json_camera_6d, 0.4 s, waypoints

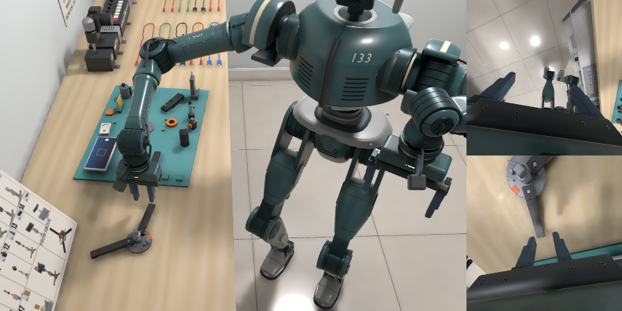R -250 114 1239, 0 71 70, -99 -10 10, 34. L 313 78 838, 0 70 71, -85 -38 37, 110. Base. Camera 1025, 0 -70 -71
{"right": {"position": [-0.250, 0.114, 1.239], "rotation": [-0.140, 0.698, -0.702, -0.990, -0.099, 0.100], "gripper": 0.034}, "left": {"position": [0.313, 0.078, 0.838], "rotation": [-0.528, 0.607, -0.594, -0.849, -0.376, 0.371], "gripper": 0.110}, "base": [0.000, 0.000, 0.000]}

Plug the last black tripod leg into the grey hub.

{"right": {"position": [-0.249, 0.015, 1.342], "rotation": [-0.093, 0.703, -0.705, -0.996, -0.064, 0.068], "gripper": 0.034}, "left": {"position": [0.313, 0.078, 0.838], "rotation": [-0.528, 0.606, -0.595, -0.849, -0.375, 0.371], "gripper": 0.110}, "base": [0.000, 0.000, 0.000]}
